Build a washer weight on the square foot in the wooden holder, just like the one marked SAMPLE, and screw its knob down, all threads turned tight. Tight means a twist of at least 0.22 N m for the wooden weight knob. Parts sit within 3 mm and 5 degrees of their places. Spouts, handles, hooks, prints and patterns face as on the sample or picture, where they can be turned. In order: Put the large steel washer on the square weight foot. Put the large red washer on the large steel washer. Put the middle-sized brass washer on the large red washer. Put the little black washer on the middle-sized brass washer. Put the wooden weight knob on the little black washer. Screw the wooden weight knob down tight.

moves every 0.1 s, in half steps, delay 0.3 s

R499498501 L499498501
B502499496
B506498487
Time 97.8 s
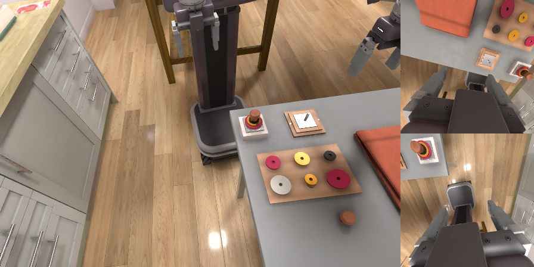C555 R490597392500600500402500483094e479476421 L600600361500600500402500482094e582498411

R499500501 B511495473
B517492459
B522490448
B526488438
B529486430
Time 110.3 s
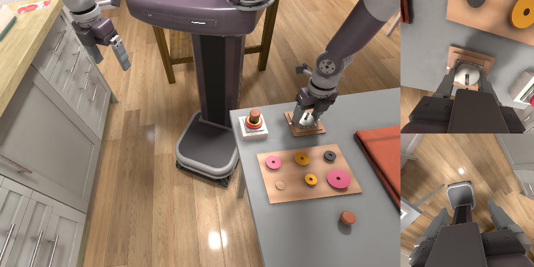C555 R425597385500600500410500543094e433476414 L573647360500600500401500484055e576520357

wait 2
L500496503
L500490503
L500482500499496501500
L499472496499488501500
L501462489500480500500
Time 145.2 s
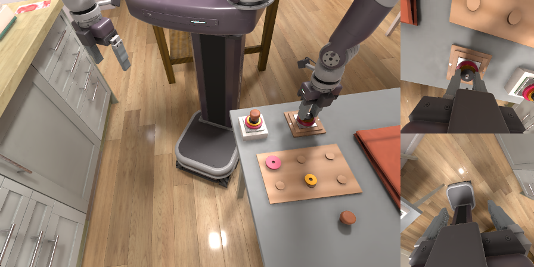C555 R425597385500600500410500543094e433476415 L573641359500600500401500483031e574514359

L498500504
L497500503
L497502503
L499506501
L500506500
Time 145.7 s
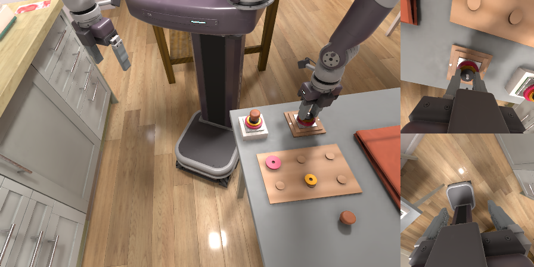C555 R425597385500600500410500543094e433476415 L574642360500600500401500483031e574515360

hold
L499498501
hold
hold
hold
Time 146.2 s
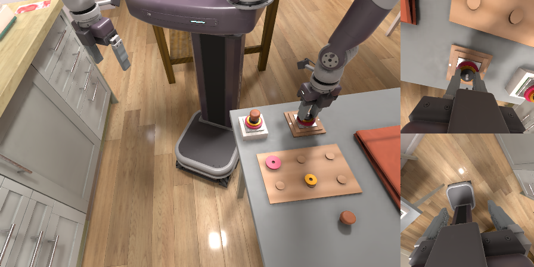C555 R425597385500600500410500543094e433476414 L573642360500600500401500483031e574516359

hold
hold
L499498501500500500522
hold
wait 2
L499492501
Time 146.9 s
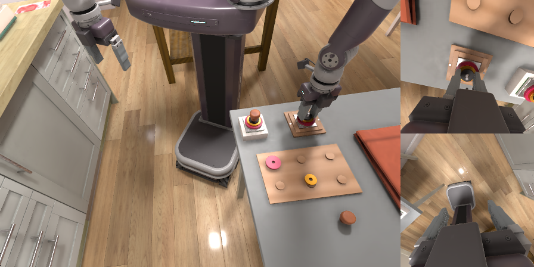C555 R425596385500600500410500543094e433476415 L573642360500600500401500483033e574515359

L499482499
L500470482500496500500
L501464456500488500500
L501470429500478500500
L503484408500466500500
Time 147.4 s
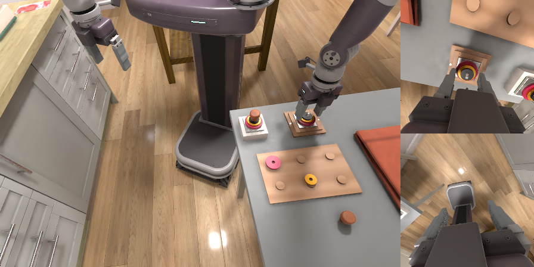C555 R425596385500600500410500543094e433476415 L573640359500600500401500483053e574514359

L504494397500462500500
L506498393500460500500
L504498394499460499500
L504498394497460500500
L504498394497460500500
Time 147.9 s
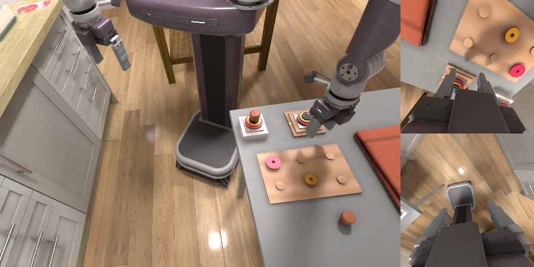C555 R425597385500600500410500543094e433476415 L574635337500600501409500458053e566510352

L504498394499460501500
L506498395499460499500
L505500398499460499500
L505500407497460500500
L504500421497462500500
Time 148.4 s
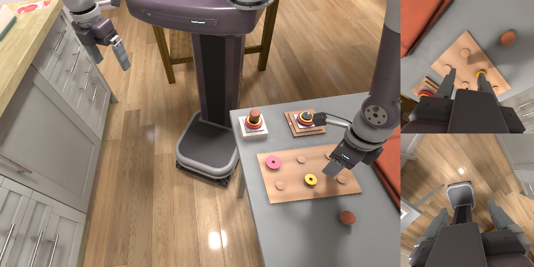C555 R425597385500600500410500543094e433476415 L575635309500600501430501429053e560518343

L503504435497462500500
L501508450497460500500
L502508466497464500500
L502508482499472499500
L502506493499482499500
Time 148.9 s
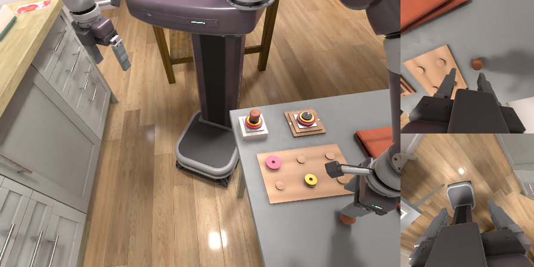C555 R425597385500600500410500543094e433476415 L575636287500600501459501409053e557531336

hold
hold
hold
hold
hold
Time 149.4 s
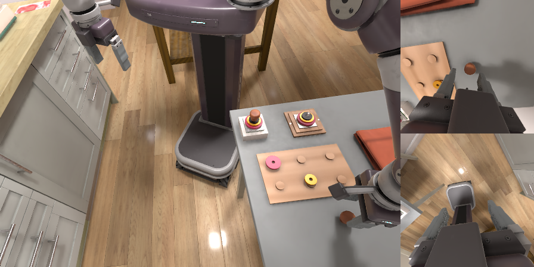C555 R425597385500600500410500543094e433476415 L576638283501600500477501403053e556538335

L499510499500498500500
L500522494
L502532493499500501500
L502534496
L500526497
L500514500
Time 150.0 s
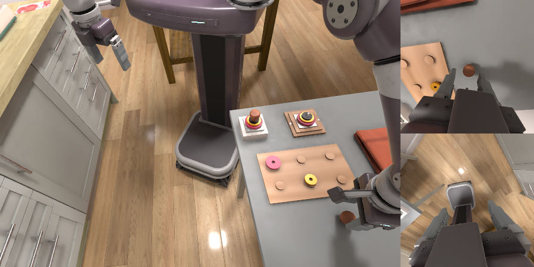C555 R425597385500600500410500543094e433476415 L576641282500600500478500403053e556542335

L499504501
hold
hold
L500498503500500500460
L500498503500500500460
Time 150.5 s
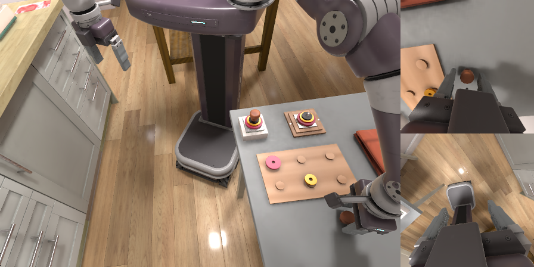C555 R425597385500600500410500543094e433476415 L576647281500600500477500403053e556549335

L500496503500500500463
hold
hold
L499486501
L498470504
L498446513
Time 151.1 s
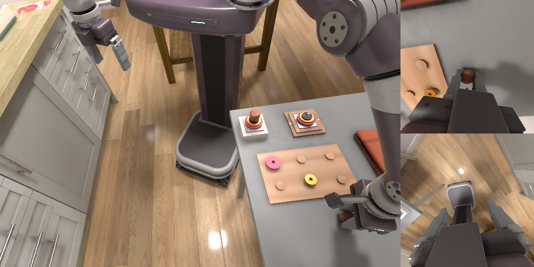C555 R425597385500600500410500543094e433476415 L576647281500600500477500403030e557549335

L499428523500498500500
L497432554500492500500
L494448583500484500500
L493472603501476501500
L493488611503468500500
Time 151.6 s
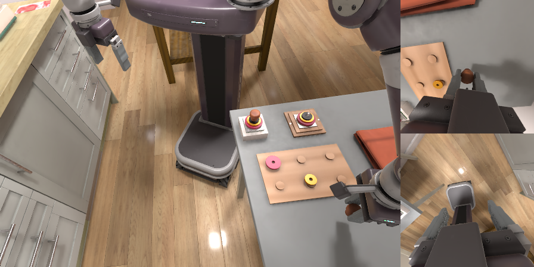C555 R425597385500600501410500543094e433476415 L576635284500600499478499402030e557537335

Re501500501 L494496613503464500500e515442529
L493498611501464501500
L493498611501466501500
L492498614501466501500
L493496611500464500500
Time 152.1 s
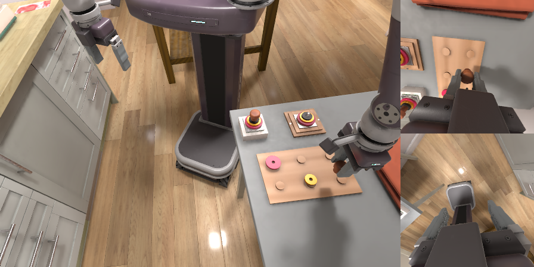C555 R425596385500600500410500543094e433476415 L575631311500600499503499400030e559515343

L494498610501464499500
L493498600503466500500
L494498592501466501500
L494498580501464501500
L496500568500464500500
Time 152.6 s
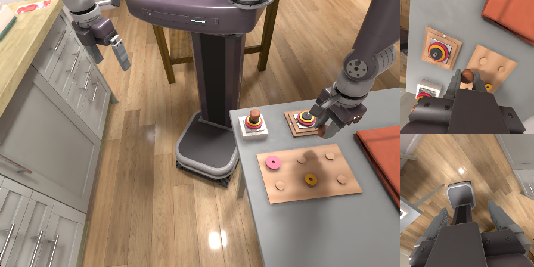C555 R425597385500600501410500543094e433477415 L574631339500600499534499406030e564506352

Re501500501 L497500554500466500500e523498517
L495502542500466500500
L497504527500472500500
L498504515500478500500
L498502507
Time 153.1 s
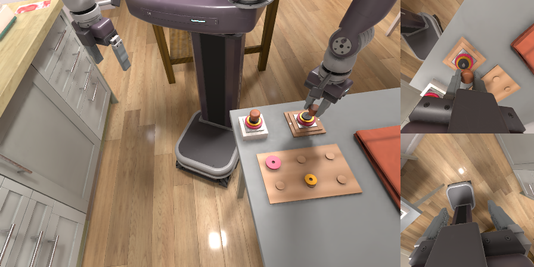C555 R425597385500600500410500543094e433477415 L574631356500600500562500421030e570504360

hold
hold
hold
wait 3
L499500501500498500500
L497504500
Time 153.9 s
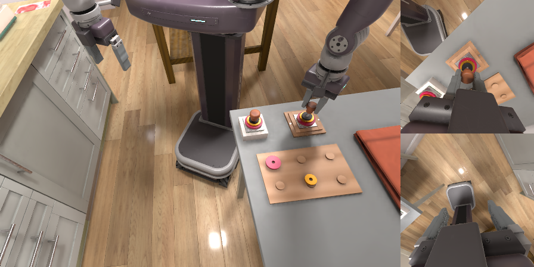C555 R425597385500600500410500543094e433477415 L573632359500600500571500430030e572505361

L497508500
L499510501
L499510501
L499508501
L499508501
L499508501
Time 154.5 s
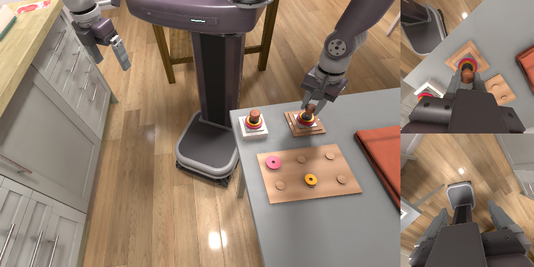C555 R425597385500600500410500543094e433477415 L573634359500600500572500430030e573507360

hold
hold
L500502503500524500500
L500502503499550499500
L499502501499578499500
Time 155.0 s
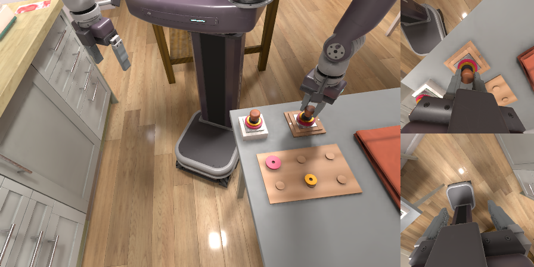C555 R425597385500600500410500543094e433477415 L573636359500600500572500431030e573509359

L499502501500600500500
L499502501500612500500
L499502501499616499500
L499502501500616500500
L499502501500616500500
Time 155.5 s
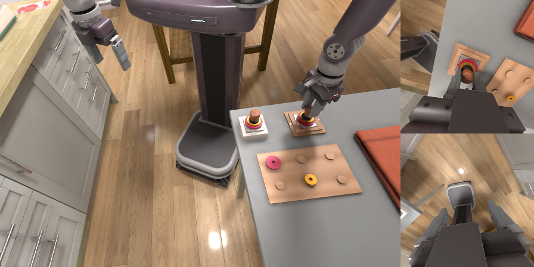C555 R425597385500600500410500543094e433477415 L573636359500600500519500402030e573509359

L499502501500616500500
L499502501500616500500
L499502501500616500500
L499502501500614500500
L499502501500614500500
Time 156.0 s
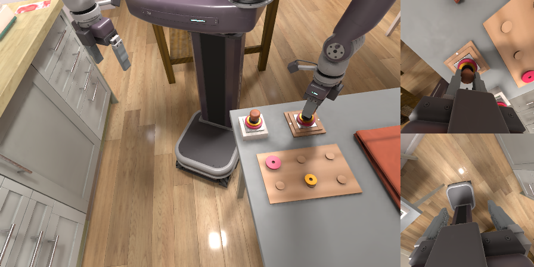C555 R425596385500600500410500543094e433477415 L573636359500600500425500434030e573509359

L499502501500616500500
L499502501500616500500
L497502500500616500500
L497502500500616500500
L496504501500614500500
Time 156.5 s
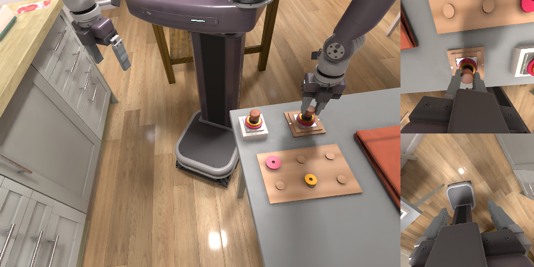C555 R425596385500600500410500543094e433477415 L573636359500600500405500530030e573509360

L497504503500616500500
L497504503500616500500
L497504503500616500500
L497504503500612500500
L497502503500592500500
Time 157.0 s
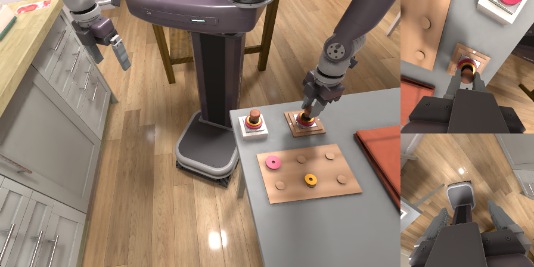C555 R425596385500600500410500543094e433477415 L574636359500600500477500597030e573509360

L497502503500564500512
L497502503500516500500
L499502501500466500500
L499498501500424500500
L499498501500400500500
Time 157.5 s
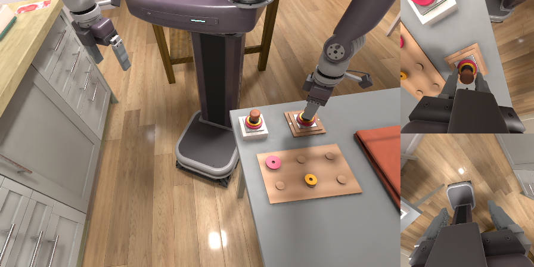C555 R425597385500600500410500543094e433477415 L573637359500600500552500586042e573509360

L499498501500388500500
L499498501500386500500
L499498501500386500500
L499498501500386500500
L499498501500384500500
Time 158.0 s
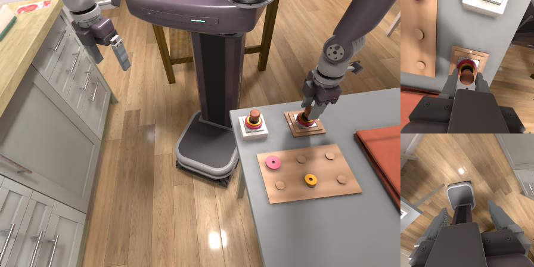C555 R425596385500600500410500543094e433477415 L573637359499600500477500597042e573510360

L500498503500386500500
L500498503500386500500
L497498503500386500500
L497498503500386500500
L499498501500384500500
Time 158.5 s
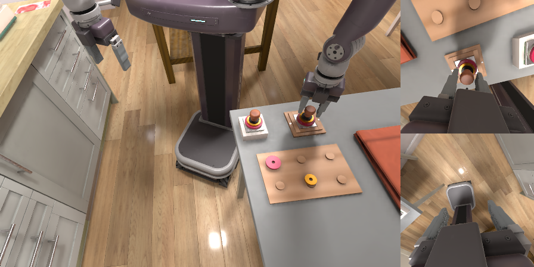C555 R425596385500600500410500543094e433477415 L573637359500600500405500530042e573510360

L499498501500386500500
L499498501500386500500
L500498503500386500500
L500498503499386501500
L499498501497388500500
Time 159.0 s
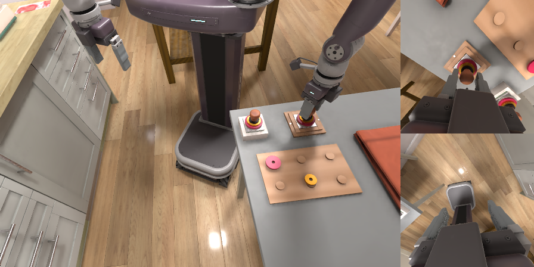C555 R425596385500600500410500543094e433477415 L573637359500600500426500433042e573510360

L499498501500388500500
L499498501500384500500
L499500501500386500500
L499500501500386500500
L500498503500386500500
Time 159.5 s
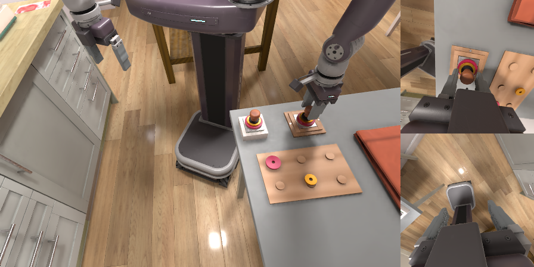C555 R425596385500600500410500543094e433477415 L573637359500600500519500402042e573510360

L500496503500386500500
L499498501499386499500
L499498501499384499500
L499498501500390500500
L499498501500410500500
